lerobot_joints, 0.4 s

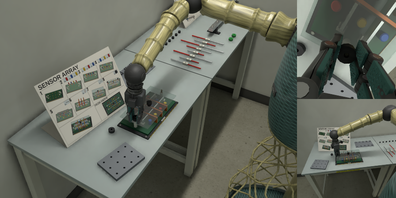R joints 98 24 68 96 96 71 -12, 752 14 80, 0 1 -100, -99 14 0, 25. Torso joints 711. Camera 549 1049 1058, 11 -76 -64, -99 -15 1
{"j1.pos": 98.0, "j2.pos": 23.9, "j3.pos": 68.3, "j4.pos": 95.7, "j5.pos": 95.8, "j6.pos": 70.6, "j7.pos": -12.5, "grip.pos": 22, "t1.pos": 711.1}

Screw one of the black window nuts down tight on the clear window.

{"j1.pos": 99.6, "j2.pos": 23.5, "j3.pos": 66.3, "j4.pos": 95.7, "j5.pos": 97.4, "j6.pos": 69.2, "j7.pos": 35.2, "grip.pos": 0, "t1.pos": 710.4}
